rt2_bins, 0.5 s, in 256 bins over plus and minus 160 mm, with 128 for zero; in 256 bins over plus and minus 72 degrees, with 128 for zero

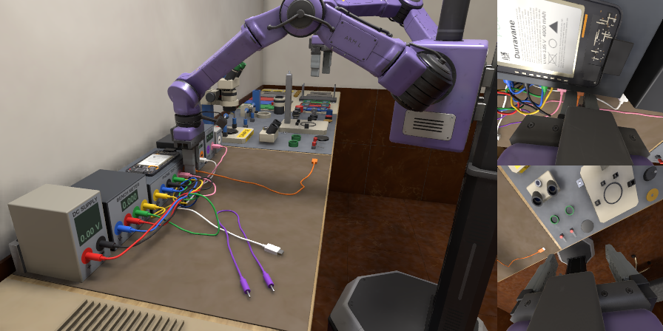R 446 -143 261, 0 0 -100, 0 -100 0, 94. L 578 420 50, -1 0 -100, 31 -95 0, 16. Base. Camera -35 1086 412, 50 -78 -37, -84 -54 0

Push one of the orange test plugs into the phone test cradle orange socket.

0 128 128 128 128 128 128 1 131 129 128 128 128 128 255 128 128 128
